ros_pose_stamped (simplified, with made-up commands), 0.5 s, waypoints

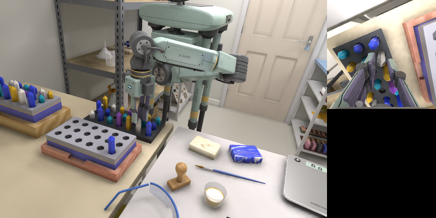R 604 69 979, 0 0 -100, 95 -32 0, 25. Base. Camera 1185 398 1370, -82 -34 -47, -42 90 9
pose: {position: {x: 0.6044, y: 0.0686, z: 0.9794}, orientation: {x: -0.811, y: -0.585, z: 0.001, w: 0.000}}
gripper: {position: 0.0246}
base: {forward: 0.0000, left: 0.0000, turn_left: 0.000}

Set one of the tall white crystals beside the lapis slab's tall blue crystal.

pose: {position: {x: 0.6051, y: 0.0692, z: 0.9621}, orientation: {x: -0.814, y: -0.581, z: 0.001, w: 0.001}}
gripper: {position: 0.0126}
base: {forward: 0.0000, left: 0.0001, turn_left: 0.000}
